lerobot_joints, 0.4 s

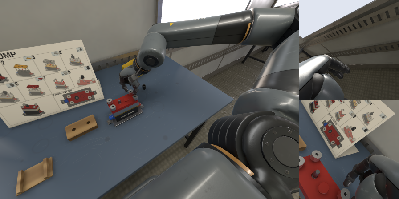R joints 112 96 -106 125 -90 47 -149, 475 -162 942, 0 -1 -100, 92 38 0, 16, tips 17 24 123, 25 69 125, 6 44 75, -13 40 67. L joints -35 59 64 135 60 -101 45, 312 566 1011, 0 1 -100, -70 -71 -1, 96, tips 17 13 122, 29 -106 123, 6 -107 125, -18 -107 121. Torso joints 532. Base. Camera 117 -41 1285, 57 -35 -74, -52 -85 0
{"right_j1.pos": 112.2, "right_j2.pos": 95.9, "right_j3.pos": -106.4, "right_j4.pos": 125.1, "right_j5.pos": -90.0, "right_j6.pos": 46.7, "right_j7.pos": -148.7, "right_grip.pos": 17, "right_thumb_x.pos": 17.1, "right_thumb_y.pos": 23.6, "right_thumb_z.pos": 123.4, "right_index_x.pos": 25.5, "right_index_y.pos": 68.7, "right_index_z.pos": 125.3, "right_middle_x.pos": 5.6, "right_middle_y.pos": 43.9, "right_middle_z.pos": 74.6, "right_ring_x.pos": -13.1, "right_ring_y.pos": 40.3, "right_ring_z.pos": 66.6, "left_j1.pos": -35.3, "left_j2.pos": 59.3, "left_j3.pos": 64.3, "left_j4.pos": 134.6, "left_j5.pos": 60.5, "left_j6.pos": -100.9, "left_j7.pos": 44.6, "left_grip.pos": 100, "left_thumb_x.pos": 16.9, "left_thumb_y.pos": 12.7, "left_thumb_z.pos": 122.0, "left_index_x.pos": 29.1, "left_index_y.pos": -106.0, "left_index_z.pos": 123.5, "left_middle_x.pos": 5.6, "left_middle_y.pos": -106.9, "left_middle_z.pos": 124.6, "left_ring_x.pos": -18.0, "left_ring_y.pos": -107.0, "left_ring_z.pos": 121.0, "t1.pos": 532.3, "forward.pos": 0.0, "left.pos": 0.0, "turn_left.pos": 0.0}

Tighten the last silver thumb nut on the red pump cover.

{"right_j1.pos": 111.5, "right_j2.pos": 96.1, "right_j3.pos": -106.7, "right_j4.pos": 125.0, "right_j5.pos": -89.9, "right_j6.pos": 45.6, "right_j7.pos": -149.5, "right_grip.pos": 7, "right_thumb_x.pos": 17.1, "right_thumb_y.pos": 30.1, "right_thumb_z.pos": 123.4, "right_index_x.pos": 25.0, "right_index_y.pos": 61.8, "right_index_z.pos": 125.0, "right_middle_x.pos": 5.6, "right_middle_y.pos": 44.1, "right_middle_z.pos": 74.4, "right_ring_x.pos": -13.2, "right_ring_y.pos": 40.3, "right_ring_z.pos": 66.5, "left_j1.pos": -35.4, "left_j2.pos": 59.3, "left_j3.pos": 64.3, "left_j4.pos": 134.6, "left_j5.pos": 60.4, "left_j6.pos": -100.9, "left_j7.pos": 44.6, "left_grip.pos": 100, "left_thumb_x.pos": 16.9, "left_thumb_y.pos": 12.7, "left_thumb_z.pos": 122.0, "left_index_x.pos": 29.1, "left_index_y.pos": -106.0, "left_index_z.pos": 123.5, "left_middle_x.pos": 5.6, "left_middle_y.pos": -106.9, "left_middle_z.pos": 124.6, "left_ring_x.pos": -18.0, "left_ring_y.pos": -107.0, "left_ring_z.pos": 121.0, "t1.pos": 532.3, "forward.pos": 0.0, "left.pos": 0.0, "turn_left.pos": 0.0}
